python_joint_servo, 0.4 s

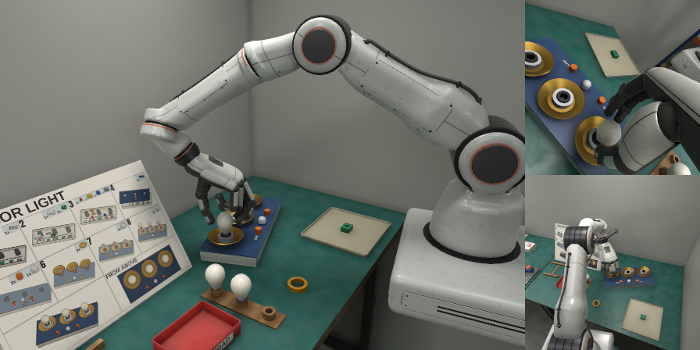R joints -6 53 70 -52 112 122, 629 -21 104, 0 -1 -100, -85 -52 0, 52, tips 21 30 177, 34 103 178, 9 103 178, -14 57 94, -30 56 84. Torso joints 576. Base. Camera 151 775 594, 39 -84 -37, -91 -41 -1
arm.servo_j([-0.103, 0.917, 1.214, -0.913, 1.960, 2.133])
arm.gripper.move(0.052)
arm.move_thumb(0.021, 0.030, 0.177)
arm.move_index(0.034, 0.103, 0.178)
arm.move_middle(0.009, 0.103, 0.178)
arm.move_ring(-0.014, 0.057, 0.094)
arm.move_little(-0.030, 0.056, 0.084)
torso.move(0.576)
base.move(0.000, 0.000, 0.000)

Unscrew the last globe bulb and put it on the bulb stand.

arm.servo_j([0.048, 1.008, 1.047, -0.615, 2.139, 2.585])
arm.gripper.move(0.050)
arm.move_thumb(0.021, 0.032, 0.177)
arm.move_index(0.034, 0.100, 0.178)
arm.move_middle(0.009, 0.101, 0.178)
